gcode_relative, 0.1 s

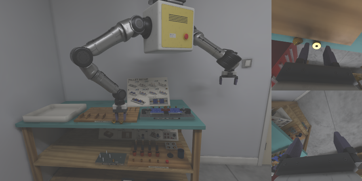R -119 -560 1037, 1 0 -100, -76 -65 -1, 94. L 86 350 865, 0 0 -100, -56 -83 1, 44. Base. Camera -714 638 1228, 87 -45 -20, -47 -88 -4

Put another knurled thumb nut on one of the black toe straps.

G4 P0
